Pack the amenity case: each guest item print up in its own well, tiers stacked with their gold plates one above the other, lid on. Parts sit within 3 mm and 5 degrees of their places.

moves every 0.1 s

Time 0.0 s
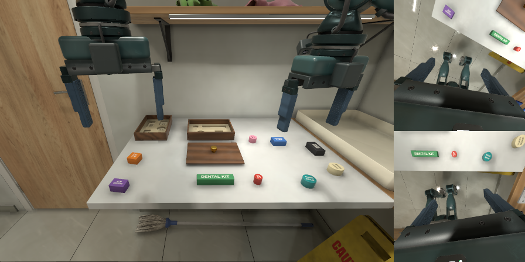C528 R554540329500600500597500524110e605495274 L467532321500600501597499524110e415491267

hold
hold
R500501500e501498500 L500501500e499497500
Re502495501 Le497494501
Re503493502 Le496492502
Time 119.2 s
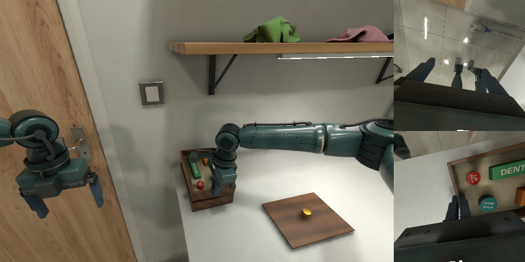C528 R515613351490599503475494597006e586543318 L424590321500600500597500524110e383516261

R503502498500501498500
R501503500499501497500
R498503501499501497500
R499503501500501498500
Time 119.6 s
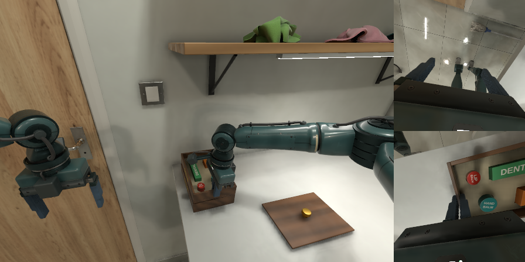C528 R515614351496600501475498597006e584543319 L424590321500600500597500524110e383516261

R499502501
hold
hold
R500500500
R501498499
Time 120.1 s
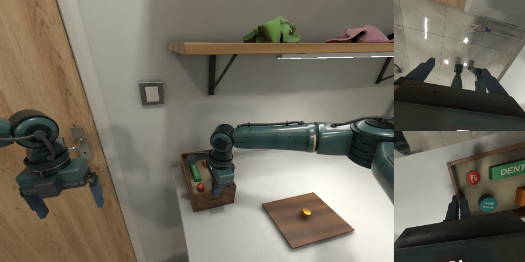C528 R515614351497600501475498597006e583542319 L424590321500600500597500524110e383516261

R501498498
hold
R500499499500501499500
R500500499
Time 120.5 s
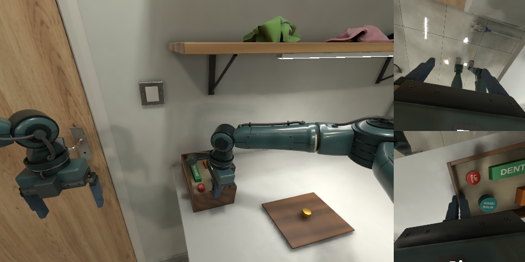C528 R516614350497600500475499597006e583542319 L424590321500600500597500524110e383516261

R499500500500500499500
R500500501500500500500
R500501501500500500500
hold
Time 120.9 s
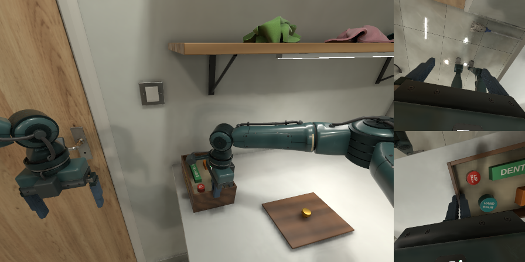C528 R516614350498600498475501597006e582543320 L424590321500600500597500524110e383516261

hold
R500503501500500500510
R500503501500500500508
hold
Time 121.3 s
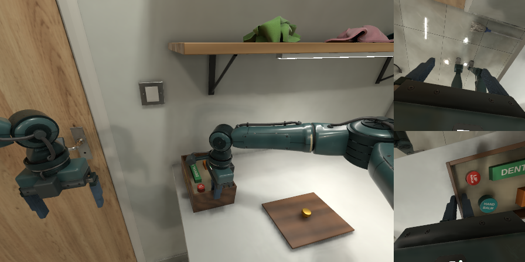C528 R516615350498600497475502597014e582543320 L424590321500600500597500524110e383516261

hold
R500492500
R500478500e500486499
R499466503500500499530e499482499
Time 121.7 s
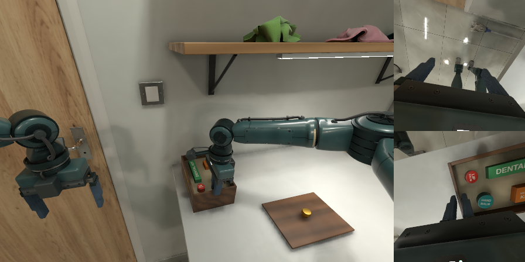C528 R515608351498600498475501597015e582541319 L424590321500600500597500524110e383516261

R497461509501500499500e495483500
R494467520
R491478533500500499500
R489489543501500498500
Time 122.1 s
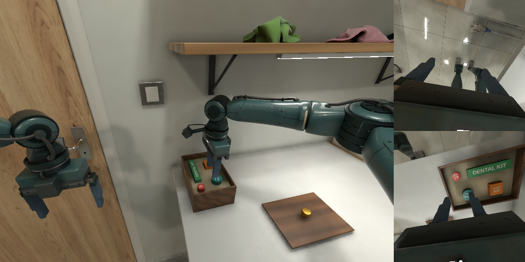C528 R512596362499600499475501597044e577535321 L424590321500600500597500524110e383516261

R488497546
R490500538
R494501524501500499500
R497501513
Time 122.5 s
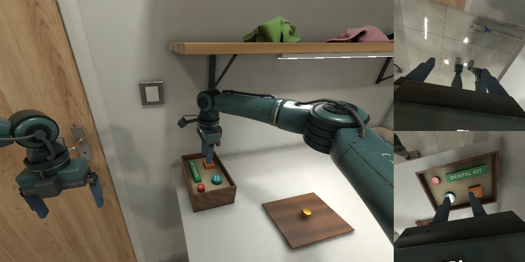C528 R509596375501600499475501597044e563537324 L424590321500600500597500524110e383516261

R499501506
R500500503
hold
hold
hold
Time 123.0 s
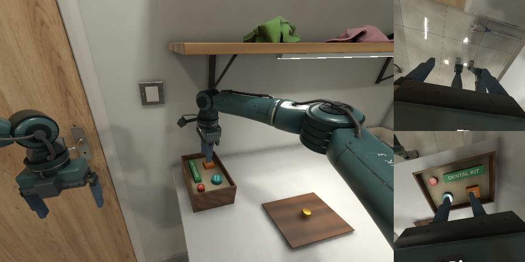C528 R509596377501600500475500597044e561537324 L424590321500600500597500524110e383516261

hold
hold
R510501495500505500500e513494497
R520501490500511501500
R528500487500515501500
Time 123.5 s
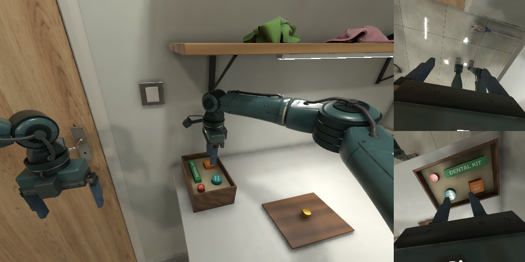C528 R514596374500600500486500599044e567536323 L424590321500600500597500524110e383516261

R532500485500517500500
R534500485500517500500
R533500484499517501500
R533501484499518501500
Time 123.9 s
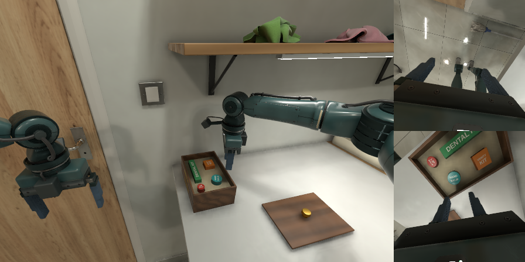C528 R529596367500600500512500599044e583536319 L424590321500600500597500524110e383516261

R534501484499518500500
R534501484499518500500e531498482
R533500484500517500500
R533500484500517500500
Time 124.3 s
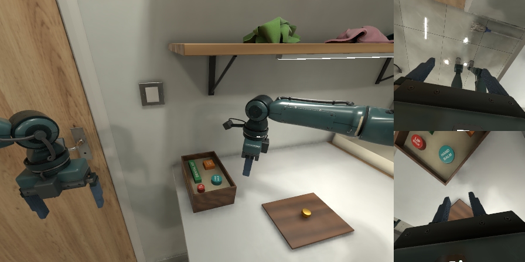C528 R543597360500600501538499592044e597535311 L424590321500600500597500524110e383516261

R534501484499518501500
R534501484499518501500
R534500485499517500500
R533500485500517500500
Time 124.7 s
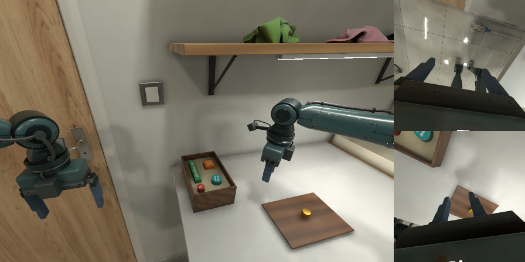C528 R558597353500600500562500579044e609538301 L424590321500600500597500524110e383516261

R533500484500518500500
R534500484499518500500
R534500484499517500500
R534501484500518500500
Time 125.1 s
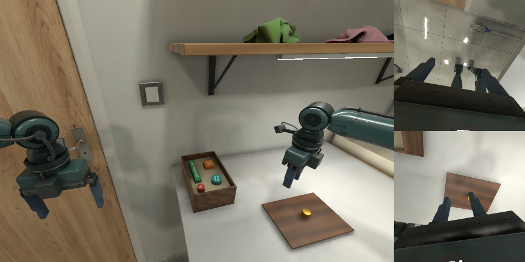C528 R573597345500600500581500559044e619541289 L424590321500600500597500524110e383516261

R533502484500518500500
R532505485500517500500
R528511487500517501500
R517522492500517501500
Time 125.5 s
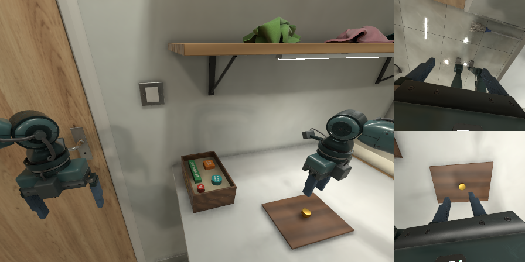C528 R585600339499600501594500535044e625545277 L424590321500600500597500524110e383516261

R507531498499516500500
R501527500499510500500
R500518501
R499510500
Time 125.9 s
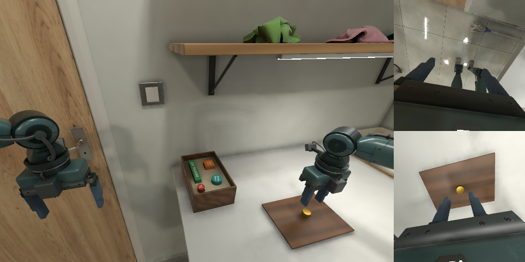C528 R586611339500600500597500524044e625546276 L424590321500600500597500524110e383516261

R499505500
R500502500
hold
hold
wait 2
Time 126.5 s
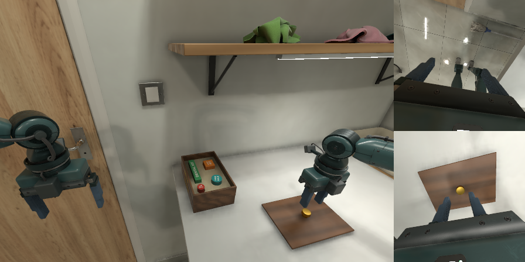C528 R586612339500600500597500524044e625546276 L424590321500600500597500524110e383516261

R501508500
R502518500
R502527501500501500500
R501530501
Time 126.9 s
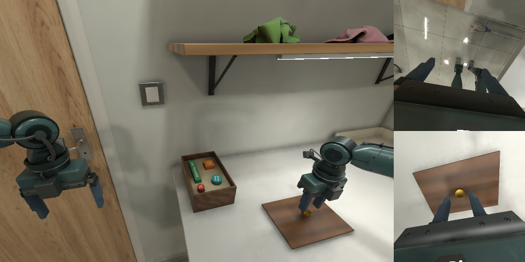C528 R587618339500600500597500523044e625547277 L424590321500600500597500524110e383516261

R501524500
R500513500
R500505500
hold
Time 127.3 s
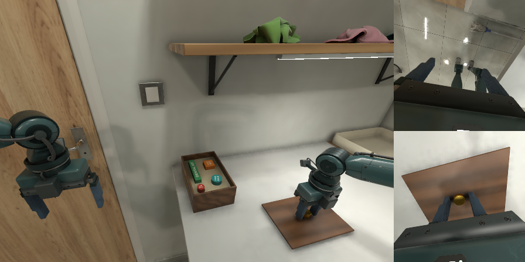C528 R587625339500600500597500523044e624548278 L424590321500600500597500524110e383516261

hold
R500500500500500500460
R500500500500500500460
R500501500500500500462
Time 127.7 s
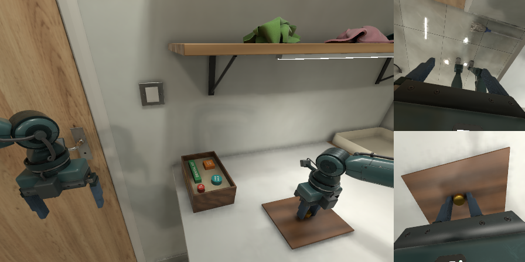C528 R587625339500600500597500523030e624548278 L424590321500600500597500524110e383516261

hold
hold
hold
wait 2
R500492500
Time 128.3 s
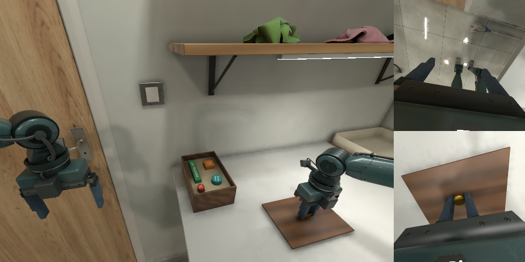C528 R587625339500600500597500523025e624548278 L424590321500600500597500524110e383516261

R500481499500499500500
R500467500501496500500
R499458500501492499500
R497457501500487499500
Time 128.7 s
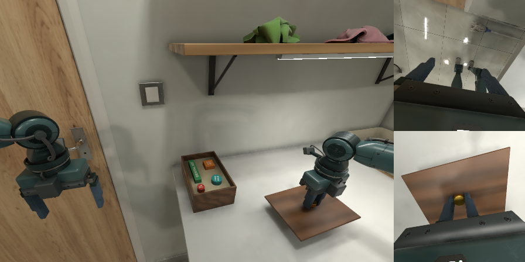C528 R587611339500600501595500532025e625547276 L424590321500600500597500524110e383516261

R493462503500484500500
R484470507500483500500e495491513 Le500501500
R474478511500482499500
R468486515500482499500
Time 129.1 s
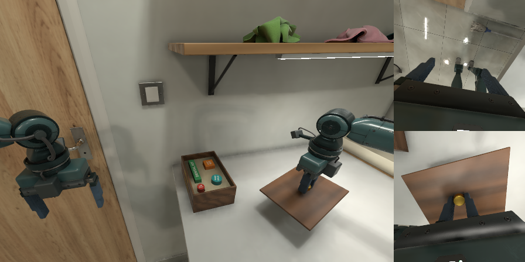C528 R578599343500600500583500556025e623543281 L424590321500600500597500524110e383516261

R465495515500482500500
R465498516500483500500
R465499516500483500500
R464499516500482500500
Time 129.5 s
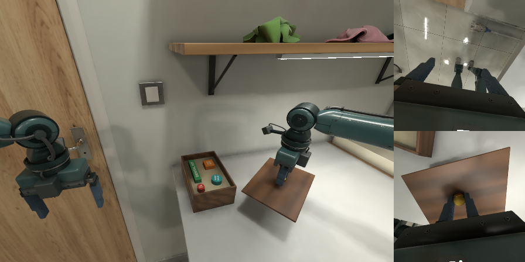C528 R563598350500600500565500576025e615539294 L424590321500600500597500524110e383516261

R465499516501482500500
R465499515501483500500
R465499515500482500500e473491525
R465499516500482499500
